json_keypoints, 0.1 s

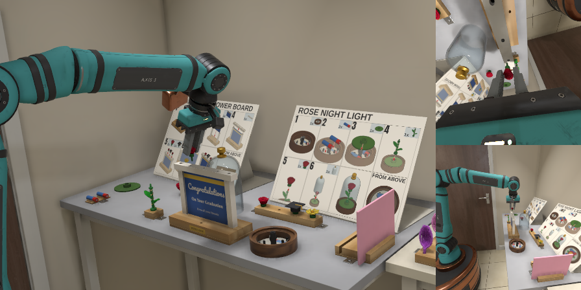R 703 46 220, -1 42 -91, -100 -2 0, 21. Camera -245 -1061 595, 67 70 -25, 71 -70 -9
{"arm": {"points": [703.4, -4.2, 328.7, 723.3, 46.8, 219.9, 682.2, 46.1, 219.8]}}

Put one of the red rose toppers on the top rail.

{"arm": {"points": [698.6, -0.4, 326.6, 716.5, 50.7, 217.9, 679.5, 50.2, 217.9]}}
